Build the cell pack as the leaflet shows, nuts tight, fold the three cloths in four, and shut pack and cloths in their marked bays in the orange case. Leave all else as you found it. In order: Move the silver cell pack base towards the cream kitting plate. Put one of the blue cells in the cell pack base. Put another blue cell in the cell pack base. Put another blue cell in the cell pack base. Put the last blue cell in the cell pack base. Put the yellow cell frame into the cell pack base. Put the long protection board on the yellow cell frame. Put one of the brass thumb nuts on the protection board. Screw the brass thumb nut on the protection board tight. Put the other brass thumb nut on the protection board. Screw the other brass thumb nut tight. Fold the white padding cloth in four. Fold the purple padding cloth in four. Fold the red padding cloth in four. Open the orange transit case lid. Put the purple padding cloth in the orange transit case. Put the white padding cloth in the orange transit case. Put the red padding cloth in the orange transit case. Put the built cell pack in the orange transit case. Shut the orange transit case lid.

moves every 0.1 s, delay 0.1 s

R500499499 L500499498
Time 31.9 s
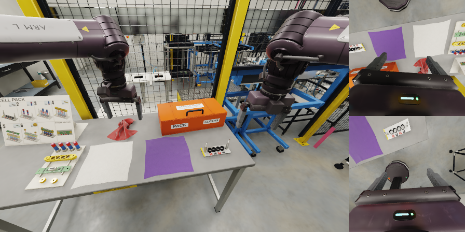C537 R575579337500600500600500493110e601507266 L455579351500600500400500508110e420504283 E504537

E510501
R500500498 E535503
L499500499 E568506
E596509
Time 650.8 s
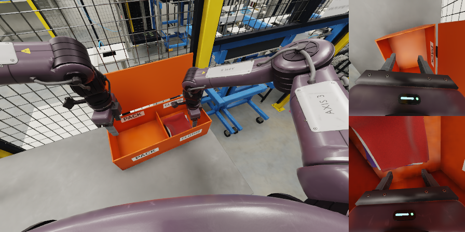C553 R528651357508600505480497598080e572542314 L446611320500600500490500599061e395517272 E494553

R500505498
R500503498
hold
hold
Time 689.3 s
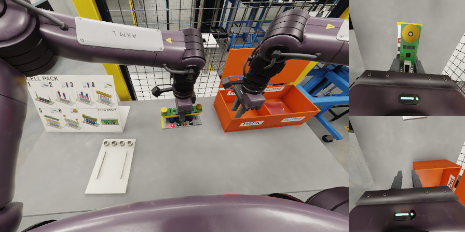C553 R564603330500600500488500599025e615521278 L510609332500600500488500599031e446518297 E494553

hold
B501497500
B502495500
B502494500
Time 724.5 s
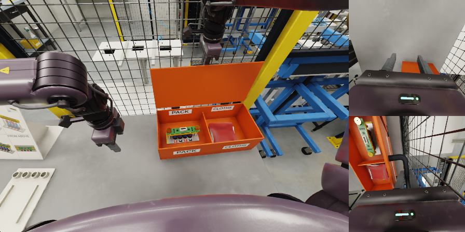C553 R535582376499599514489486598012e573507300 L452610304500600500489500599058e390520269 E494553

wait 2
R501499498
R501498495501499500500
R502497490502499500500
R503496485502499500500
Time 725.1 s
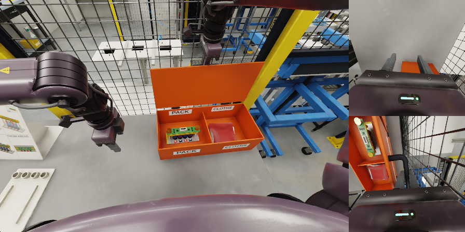C553 R535582375499599515490485598012e574507299 L452610304500600500489500599058e390520269 E494553

R503496480502499500500
R503496478502499500500
R504498475502500500500
R504499473503500500500
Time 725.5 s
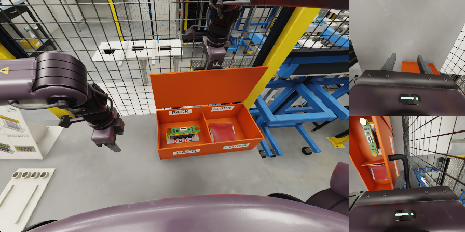C553 R536581366497598520490480598012e585505293 L452610304500600500489500599058e390520269 E494553

R504501472503499499500e518497487
R504502471502499499500e516497487
R505504470501499499500e516500489
R505506470501499500500e516503490
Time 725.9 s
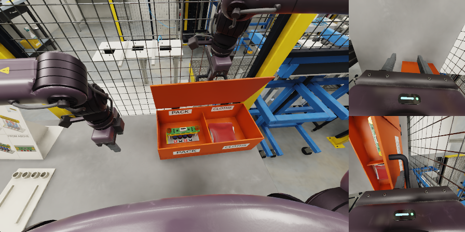C553 R537582353497597524490476597012e595505287 L452610304500600500489500599058e390520269 E494553

R504507471
R504509472
R504511473
R504513473
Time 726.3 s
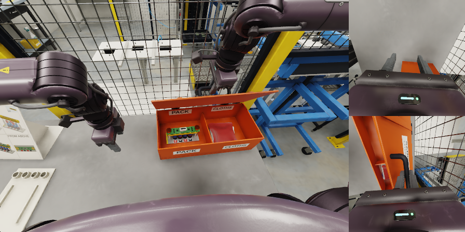C553 R538585343497597525490475596012e600506284 L452610304500600500489500599058e390520269 E494553

R504515473
R504516475
R504517476498500499500e504503499
R504519477e502503500
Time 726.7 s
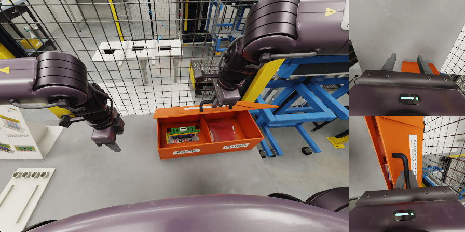C553 R540592332496597524490475596012e606510281 L452610304500600500489500599058e390520270 E494553

R504520478497499498500
R503522480
R503522482497499499500
R503522484497500499500
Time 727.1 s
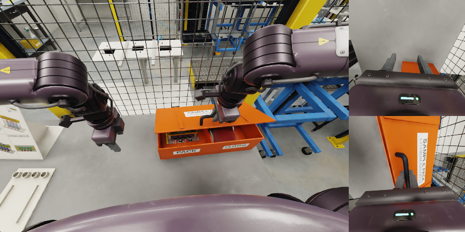C553 R541603322497598520490479597012e608513282 L452610304500600500489500599058e390521270 E494553

R503521486497500499500
R502519488
R502515491498499499500
R502513492e500511509
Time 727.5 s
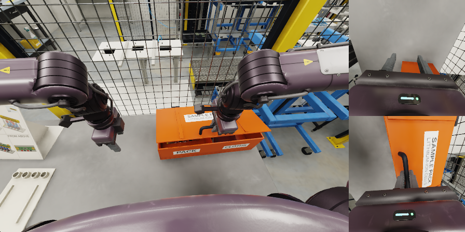C553 R541612317498598517489482598012e608517285 L452610304500600500489500599058e390520269 E494553

R502512493e501512508
R501511494498500500500
R501508495
R501507496
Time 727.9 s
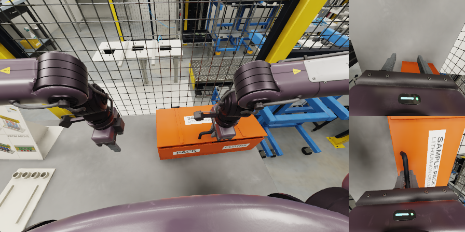C553 R542617315498599516489484598012e609520286 L452610304500600500489500599058e390520269 E494553

R501507496499500499500
R501506496
R501505497
R501504497
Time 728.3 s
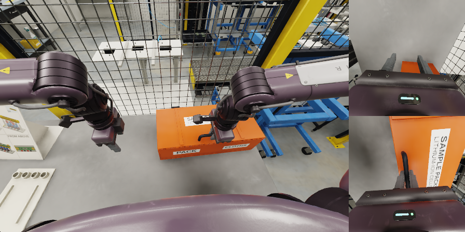C553 R542620314499599515489485598012e608522288 L452610304500600500489500599058e390520269 E494553

R501502497499500500500
R501503497e500506503
hold
hold
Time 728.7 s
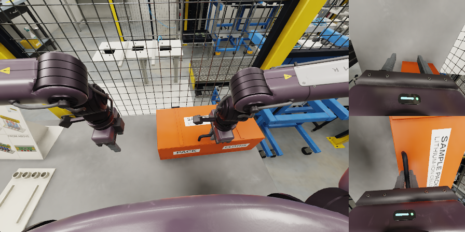C553 R542621315499599515489485598012e609523289 L452610304500600500489500599058e390521270 E494553

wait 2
R501503497499500500510
R501502497499500500503
R501501497499500500514
hold
R500498498500500500514
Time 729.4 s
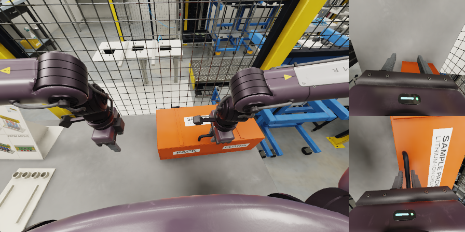C553 R542621314499599514489486598022e609523289 L452610304500600500489500599058e390521269 E494553

R500494498
R500491498500500500505
R500485498
R501480497500500500504
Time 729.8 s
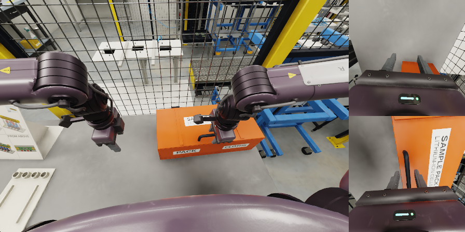C553 R542618313499599514489486598040e609522288 L452610304500600500489500599058e390520269 E494553

R502478496
R505479495500500500505
R512481495499500500500
R519482495499500500505
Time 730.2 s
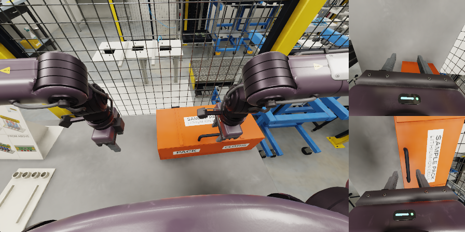C553 R544609312499599514489486598049e612520283 L452610304500600500489500599058e390521270 E494553

R525483494499500500500
R528484494498500499504
R528485494e517510476
R526485495499500499500e514502473
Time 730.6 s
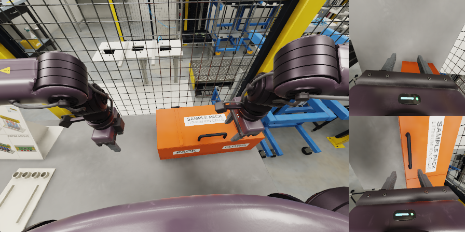C553 R556601310499599512489488599058e622526270 L452610304500600500489500599058e390521270 E494553

R520489496e507496478
R513493497499500500500e502495486
R506496498e500495493
R501498499500500499503e499496500
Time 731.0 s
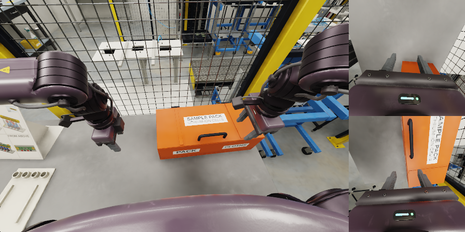C553 R563597309498599510489489599058e625525262 L452610304500600500489500599058e390521270 E494553

R499499499500500499500
R499500498
hold
hold
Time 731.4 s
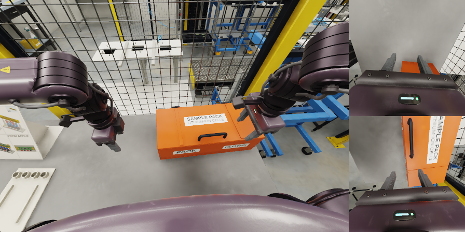C553 R563597309499599510489490599061e625525262 L452610304500600500489500599058e390520270 E494553

R500499499
hold
hold
hold
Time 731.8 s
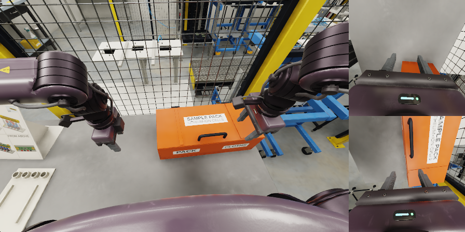C553 R563597309499599510489490599061e625525262 L452610304500600500489500599058e390520270 E494553

hold
hold
hold
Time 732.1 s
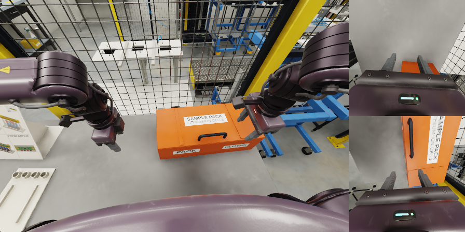C553 R563597309499599510489490599061e625525262 L452610304500600500489500599058e390520270 E494553

R499500499
hold
hold
hold
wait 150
done
